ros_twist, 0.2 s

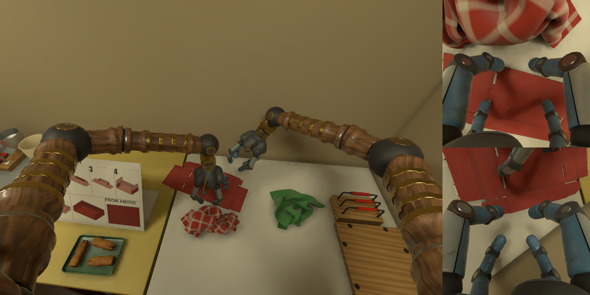R 764 -29 102, -15 48 -87, 95 30 0, 62, tips 0 -41 179, 41 0 179, 0 40 179, -40 0 179. L 601 97 47, -17 1 -99, -68 73 12, 114, tips 0 41 179, 41 0 179, 0 -92 182, -92 0 182. Base. Camera 120 6 866, 69 5 -72, 8 -100 0

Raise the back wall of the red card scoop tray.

right_twist: {linear: {x: 0.000, y: 0.000, z: 0.000}, angular: {x: 0.00, y: 0.00, z: 0.00}}
right_gripper: {position: 0.062}
right_thumb: {thumb_x: 0.000, thumb_y: 0.000, thumb_z: 0.000}
right_index: {index_x: 0.000, index_y: 0.000, index_z: 0.000}
right_middle: {middle_x: 0.000, middle_y: 0.000, middle_z: 0.000}
right_ring: {ring_x: 0.000, ring_y: 0.000, ring_z: 0.000}
left_twist: {linear: {x: 0.000, y: 0.000, z: 0.000}, angular: {x: 0.00, y: 0.00, z: 0.00}}
left_gripper: {position: 0.096}
left_thumb: {thumb_x: 0.000, thumb_y: 0.000, thumb_z: 0.000}
left_index: {index_x: 0.000, index_y: 0.000, index_z: 0.000}
left_middle: {middle_x: 0.000, middle_y: 0.064, middle_z: 0.005}
left_ring: {ring_x: 0.064, ring_y: 0.000, ring_z: 0.005}
cmd_vel: {linear: {x: 0.000, y: 0.000}, angular: {z: 0.00}}
